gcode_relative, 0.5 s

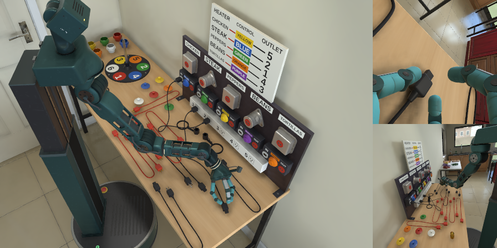R 611 -271 52, 15 -84 -53, -80 -42 43, 39, tips 0 -28 153, 24 14 152, -24 14 152. Base. Camera 362 -954 1308, 6 68 -73, 100 -8 1

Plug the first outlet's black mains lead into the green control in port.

G91 G1 X-3.7 Y-5.6 Z-30.4 A0.0 B0.0 C0.0 S39.2
